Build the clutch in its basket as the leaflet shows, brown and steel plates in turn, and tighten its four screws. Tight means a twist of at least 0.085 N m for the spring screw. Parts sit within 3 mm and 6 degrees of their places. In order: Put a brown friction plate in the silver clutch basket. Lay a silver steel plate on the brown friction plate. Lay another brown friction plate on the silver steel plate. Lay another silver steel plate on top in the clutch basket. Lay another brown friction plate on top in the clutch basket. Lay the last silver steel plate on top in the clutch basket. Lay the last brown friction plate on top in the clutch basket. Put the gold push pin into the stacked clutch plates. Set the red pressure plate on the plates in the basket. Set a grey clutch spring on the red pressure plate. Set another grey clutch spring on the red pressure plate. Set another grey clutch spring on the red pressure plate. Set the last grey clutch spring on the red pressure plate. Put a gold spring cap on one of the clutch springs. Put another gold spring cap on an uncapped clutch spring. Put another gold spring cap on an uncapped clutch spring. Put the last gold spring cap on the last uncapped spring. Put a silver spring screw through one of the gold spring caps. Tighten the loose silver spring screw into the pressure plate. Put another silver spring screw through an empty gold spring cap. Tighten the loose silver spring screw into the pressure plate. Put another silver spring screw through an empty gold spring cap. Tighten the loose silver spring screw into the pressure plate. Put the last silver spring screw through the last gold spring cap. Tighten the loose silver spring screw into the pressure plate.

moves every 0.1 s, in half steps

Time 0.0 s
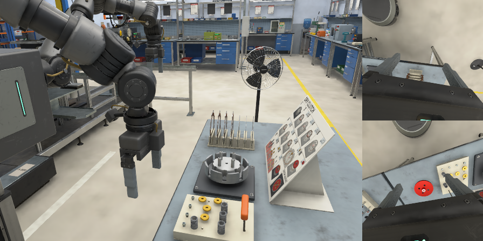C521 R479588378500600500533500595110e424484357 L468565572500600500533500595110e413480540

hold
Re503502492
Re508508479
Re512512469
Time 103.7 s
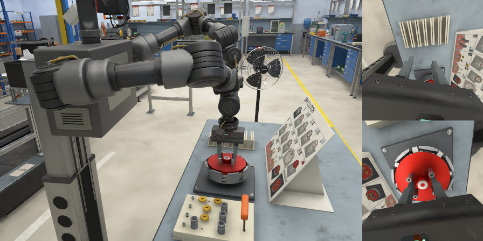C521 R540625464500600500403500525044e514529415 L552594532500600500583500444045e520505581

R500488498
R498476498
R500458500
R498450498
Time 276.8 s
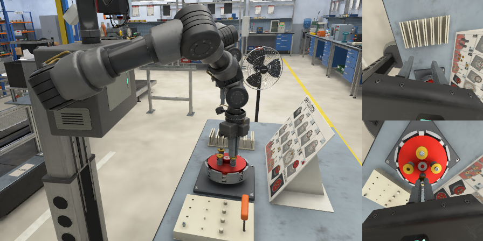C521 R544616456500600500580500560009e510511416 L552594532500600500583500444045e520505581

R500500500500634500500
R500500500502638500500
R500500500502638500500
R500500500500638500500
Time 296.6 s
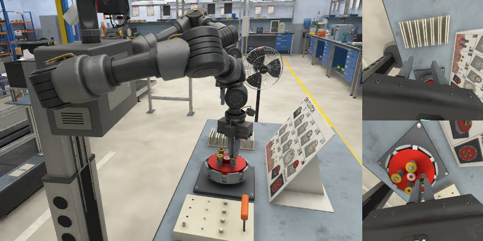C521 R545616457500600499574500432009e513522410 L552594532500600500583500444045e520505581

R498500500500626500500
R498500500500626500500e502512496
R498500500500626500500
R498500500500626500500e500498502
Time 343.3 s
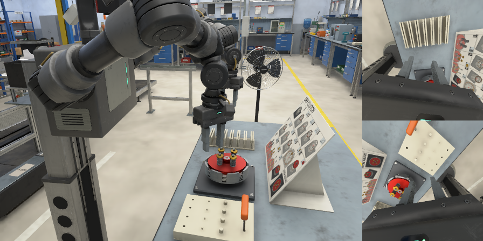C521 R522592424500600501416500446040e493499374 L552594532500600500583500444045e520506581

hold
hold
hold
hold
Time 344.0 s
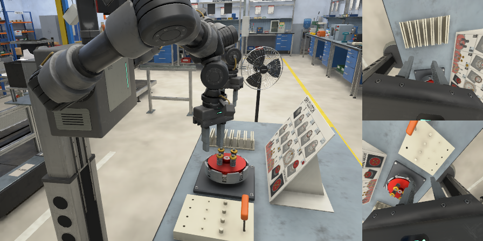C521 R522592424500600500416500446040e493499374 L552594532500600500583500444045e520506581

done
